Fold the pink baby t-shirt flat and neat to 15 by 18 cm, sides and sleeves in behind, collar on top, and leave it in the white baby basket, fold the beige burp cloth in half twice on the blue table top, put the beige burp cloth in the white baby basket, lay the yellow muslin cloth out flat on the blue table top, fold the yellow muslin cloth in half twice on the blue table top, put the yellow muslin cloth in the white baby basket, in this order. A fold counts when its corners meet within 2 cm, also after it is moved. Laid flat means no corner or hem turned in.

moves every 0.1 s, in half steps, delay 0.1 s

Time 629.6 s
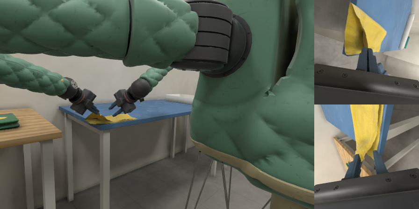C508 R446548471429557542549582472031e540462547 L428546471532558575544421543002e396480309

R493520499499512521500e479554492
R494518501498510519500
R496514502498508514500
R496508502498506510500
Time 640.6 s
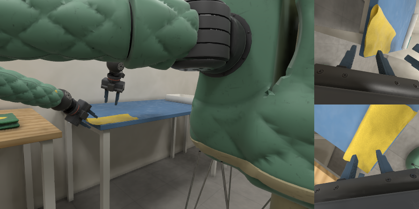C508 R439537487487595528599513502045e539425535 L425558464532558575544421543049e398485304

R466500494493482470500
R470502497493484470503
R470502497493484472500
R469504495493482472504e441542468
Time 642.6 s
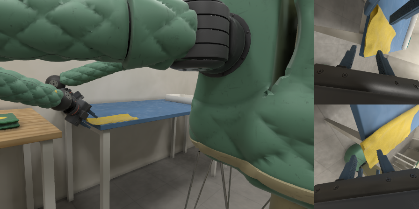C508 R411555479562577516558441557049e494468499 L425558464532558575544421543049e398485305

hold
hold
R505506506500500500507 L505500502
R508516512500500500511 L508504503
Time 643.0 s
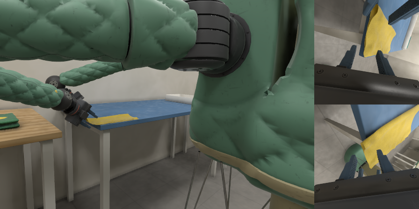C508 R411557479562577517558441556049e494469499 L425559465532558575544421543049e398485305

R512522516 L512506506
R515522517 L515506508
R519518517 L519504511
R521512517e500516500 L520502515e492502530
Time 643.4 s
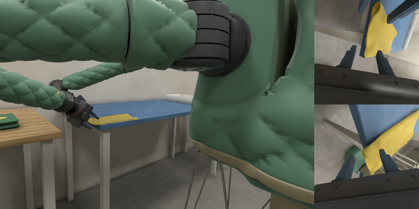C508 R414561483562577517558441556060e495471502 L427561466532558574544421543049e397485307

R518504516 L520500515
R518498514 L518498514
R517498512 L517496512
R512496512500500500496 L514496511501500502497
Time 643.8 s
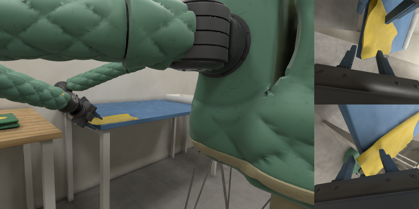C508 R417562486562577517558441556060e497470505 L430561469532558575544421543049e395484312

R510494506 L510494506
R506490504500500500490 L508492503500500500494
R504486500 L507490501
R502484499501500502495 L504486500498500501496
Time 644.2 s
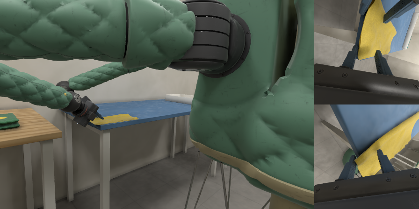C508 R418561487562577517558441557045e498469507 L431560470532558575544421543038e395483313

R501482497 L504484500
R502480499500500500497 L504484500500500500496
R502484499 L504486498
R502486499 L504486498
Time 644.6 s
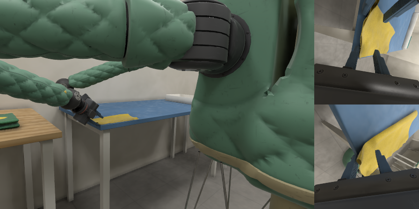C508 R418558486562577517558441556042e499467507 L431557470532558574544421543034e395482312

R502490499
hold
hold
R501500497500500500495e485514478 L503500501500498500495
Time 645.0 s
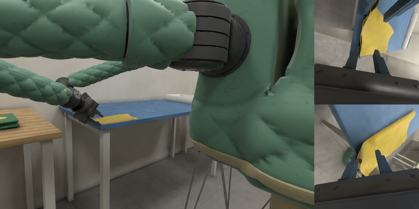C508 R417557486562577517558441556042e499467507 L431557470532558574544421543034e395482311

R500500496500500500489 L502500499500498500490
R500500496 L501500497
R500500496500500500493 L501502497501500502495
R500500496 L502502499
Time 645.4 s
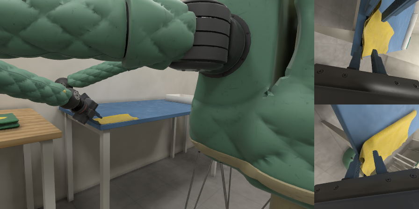C508 R417558486562577517558441556025e498467505 L430558470532558575544421543019e396483311

R500500496500500500495 L504502498500500500495
R499500498 L503500496
R499500498500500500494 L501500497498500501495
R500500496 L502500499
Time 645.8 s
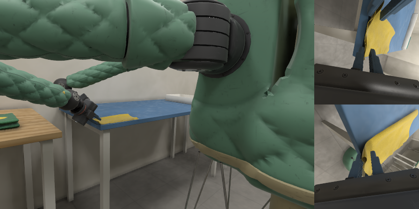C508 R416559485562577517558441556014e497468504 L430559469532559574544421543008e396483310

R500502496501500502495 L502502499500500500492
R499502498 L503502496
R499500498500500500495 L503500496
R500498496
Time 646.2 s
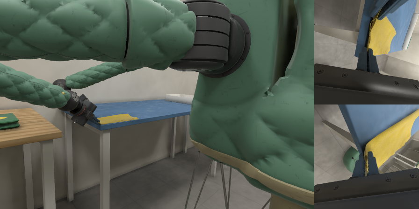C508 R415560484562577517558441556002e496469504 L429559468532558575544421543002e396484310

R500500496 L504498500
hold
R502498499
hold
hold
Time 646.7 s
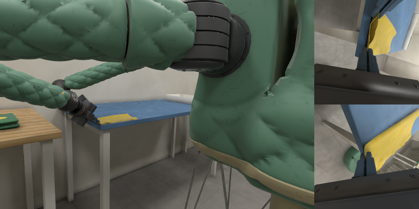C508 R415560484562577517558441556002e496469503 L429560468532558575544421543002e396484310

hold
R505492502499500503500 L506492504495500504500
R508484503495500504500 L509486505491500509500
R511476508493500508500 L513476509487500515500
R514468511492500511500 L516470510483500519500
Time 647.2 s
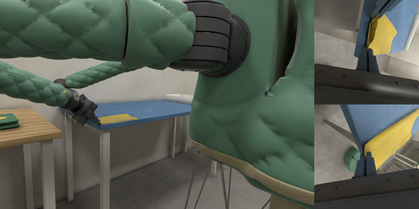C508 R415558484560578515559443558002e498467507 L430558469529563572547425547002e395479313

R517466512490500511500e518486525 L517468512477500522500e486446553
R518466514488500512500e523486529 L518468514476500525500e487444566
R518468516485500514500e529492537 L518468516476500525500e490452567
R519472517482500518500 L521470517476500525500e492456577
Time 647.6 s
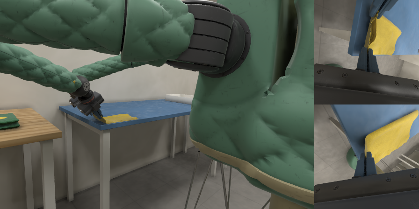C508 R418551487553584509563454562002e506460516 L433551472517578561558442557002e393467325

R522472518481500520500 L522472518474500525500e495452587
R526472521479500521500 L525472519474500528500
R526474521477500522500 L526476521473500526500
R526476521477502522500 L526478521474500525500
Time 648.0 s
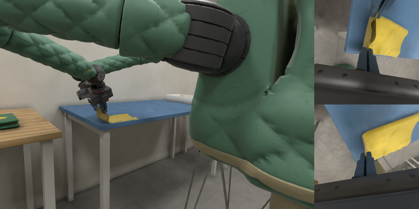C508 R423545492537593494569477568002e520458531 L438545477499591542568470567002e392456344

R526482521477502522500 L527482520474500525500
R528486522478500524500e561522553 L528486522475500527500e520448617
R529488524478500524500 L529488524474500528500
R532488525477500522500 L530488526474500528500
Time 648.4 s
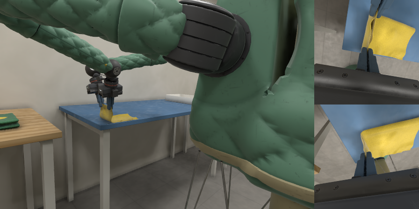C508 R428543496523595480571497570002e536460544 L443543481483595527571493570002e397443367

R532490525477500522500 L531490527474500525500
R530494526479500521500e566538542 L530492526476500525500
R530496526479500521500 L532496525476500525500
R529496524479500521500 L530498526477500522500
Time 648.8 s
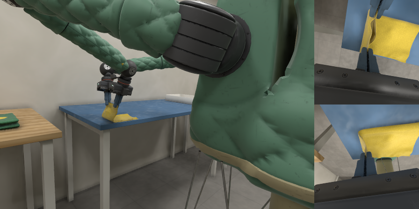C508 R435542503506593462569523568002e553467555 L450542488462592506569524568002e406435392

R529500524479500521500 L530500526479500521500
R529506524481500520500 L529504524481500520500e553490601
R529508524480502518500 L528508522481500520500e554498599
R528510522482500518500 L528508522483500519500e549508590
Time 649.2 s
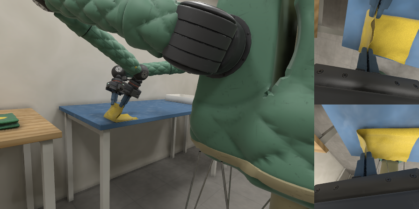C508 R441543508493587450565542564002e569477562 L455543493450586494565542563002e417431413

R526512521484500517500 L526512521485500516500e547516580
R523510520485500516500 L523512520487500515500
R523514520486500513500 L523514520488500512500
R522516518488500512500e531540505 L523514520488500512500
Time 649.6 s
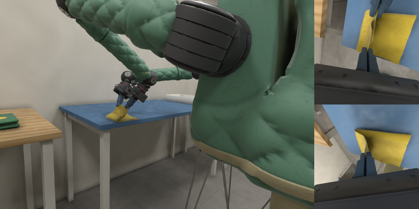C508 R446546513483578440559557558002e581486565 L461546498440578485559557558002e427432428

R522516518490500511500 L522516518488500512500
R520514515491500509500 L521516517492500511500
R518516516493500508500 L518516514493500508500
R515516513493500508500 L515516513494500505500
